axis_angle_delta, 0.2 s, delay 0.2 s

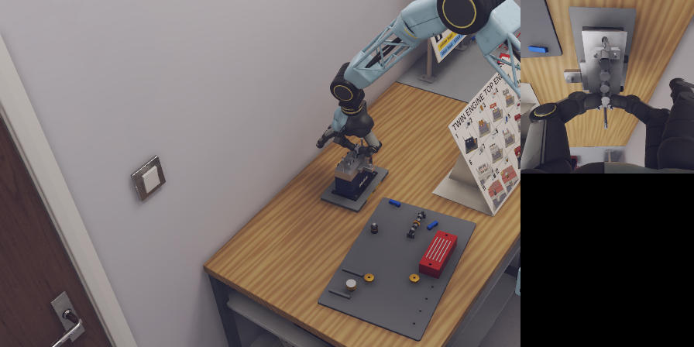R 808 -64 123, 8 -15 -98, 99 10 7, 11, tips 0 -21 158, 30 109 168, 0 13 160, -30 109 168. Camera -174 1180 1424, 58 -50 -65, -73 -66 -14

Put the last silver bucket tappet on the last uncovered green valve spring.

position: -0.1 0.0 -0.8; gripper: 0.0; thumb: 0.0 0.2 -0.1; index: 0.0 -0.1 0.0; middle: 0.0 -0.5 -0.2; ring: 0.0 0.0 0.0
